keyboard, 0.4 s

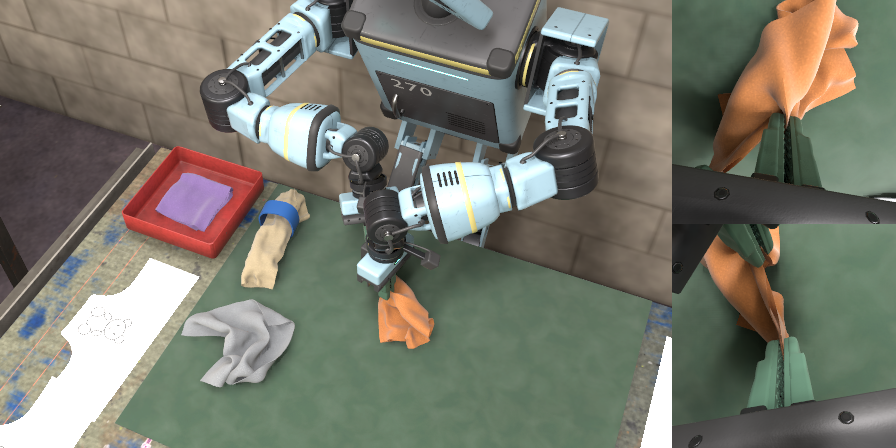R 33 1243 1008, 7 90 -43, -99 1 -14, 3. L 52 1245 916, 2 100 1, -61 2 -79, 3. Base. Camera 2158, -3 75 66, 100 3 0

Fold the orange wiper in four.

R> a14 f15 w20 i1 x2 L> a14 f14 w21 x3
